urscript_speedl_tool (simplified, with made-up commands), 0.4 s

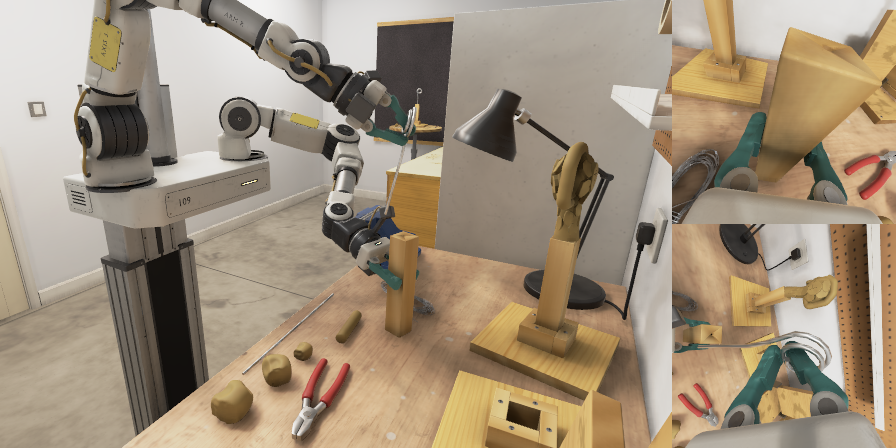R 111 78 686, 81 57 -12, 53 -81 -23, 3. L 127 347 710, 64 34 -69, -74 0 -68, 37. Camera 466, 0 32 95, 100 0 0

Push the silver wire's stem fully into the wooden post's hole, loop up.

right: speedl(in_tool([0.026, 0.000, 0.006, 0.01, 0.05, -0.12]), a=5)
right: rq_move(255)
left: speedl(in_tool([0.000, 0.000, 0.000, 0.00, 0.00, 0.00]), a=5)
left: rq_move(252)
